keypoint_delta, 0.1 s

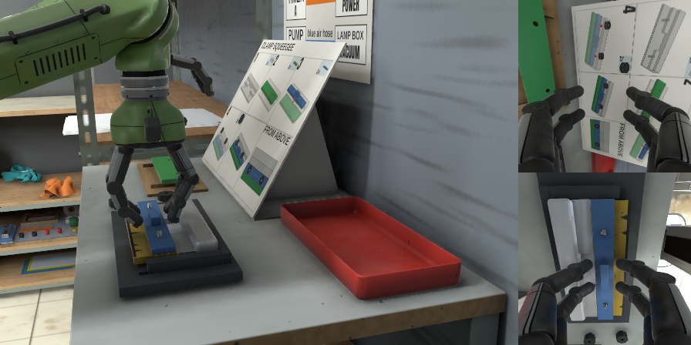R -145 230 698, 0 100 0, -96 0 -29, 30, tips 18 -23 147, 18 23 147, -18 23 147, -18 -23 147. L -128 130 1033, 66 71 24, 68 -70 19, 56, tips 19 36 146, 18 -36 146, -18 -36 146, -18 36 147. Base. Camera 1155, 0 25 97, 100 2 0

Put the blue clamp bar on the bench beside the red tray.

R500500500i500500500m500500500r500500500 L500501499497503500504497501t500500500i500500500m500500500r500500500
